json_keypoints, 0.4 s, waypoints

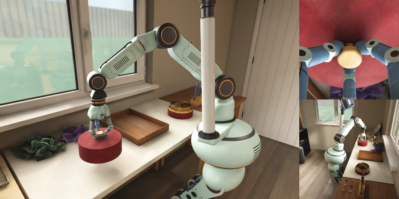R 275 511 147, 0 1 -100, 73 68 1, 18, tips 0 -17 146, 15 9 146, -15 9 146. Base. Camera -409 924 586, 64 -69 -33, -73 -69 2
{"arm": {"points": [274.5, 510.4, 266.6, 260.6, 498.1, 146.5, 288.7, 524.4, 146.8], "thumb": [0.0, -17.1, 145.7], "index": [14.5, 9.3, 145.5], "middle": [-14.6, 9.3, 145.6]}, "base": [0.0, 0.0, 0.000]}

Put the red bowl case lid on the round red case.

{"arm": {"points": [287.7, 359.0, 281.5, 278.9, 350.9, 161.5, 296.2, 367.1, 161.5], "thumb": [0.0, -1.2, 137.6], "index": [-3.5, -3.7, 133.5], "middle": [3.4, -4.7, 133.6]}}
